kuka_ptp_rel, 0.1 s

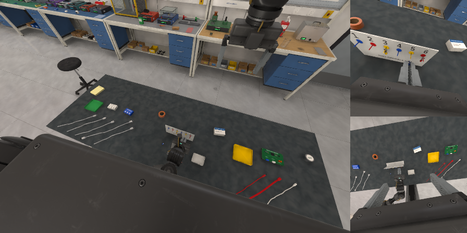R joints 148 -2 -144 93 -30 55 -172, 521 -80 573, 0 0 -100, 0 -100 0, 110. L joints 2 8 -66 95 58 -44 4, 429 48 67, 76 -7 -64, -9 -100 0, 5. Torso joints 923. Camera 118 20 806, 53 16 -83, 28 -96 0

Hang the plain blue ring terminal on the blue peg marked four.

R: PTP_REL {A1 -0.05, A2 -0.04, A3 0.01, A4 -0.02, A5 0.00, A6 -0.03, A7 0.02}
L: PTP_REL {A1 0.22, A2 1.06, A3 -0.77, A4 0.64, A5 0.32, A6 -0.32, A7 0.69}
L: GRIP(5.8)
